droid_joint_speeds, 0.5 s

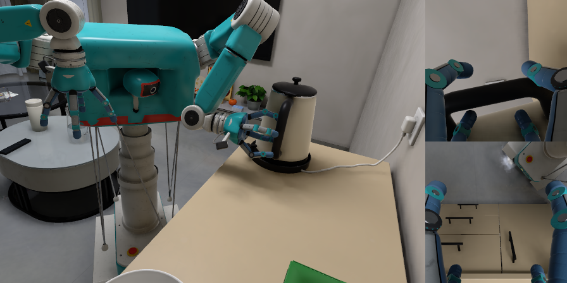R joints 97 54 -62 115 107 -98 -6, 388 -142 945, 0 0 -100, 0 100 0, 126, tips 0 -73 123, 72 0 123, 0 72 123, -72 0 123. L joints 121 32 -135 119 -124 112 17, 506 305 920, 66 75 -2, 43 -39 -82, 73, tips 0 44 123, 41 0 123, 0 -42 123, -41 0 123. Torso joints 305. Camera 1035 -55 1219, -83 31 -46, 31 95 7

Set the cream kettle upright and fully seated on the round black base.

[0.00, 0.00, 0.00, 0.00, 0.00, 0.00, 0.00, 0.00, 0.000, 0.000, 0.000, 0.000, 0.000, 0.000, 0.000, 0.000, 0.000, 0.000, 0.000, 0.000, 0.16, -0.26, -0.02, 0.05, 0.33, -0.06, 0.19, 0.37, 0.000, -0.008, 0.000, 0.000, 0.000, 0.000, 0.000, 0.005, 0.001, 0.000, 0.000, 0.000, 0.001]
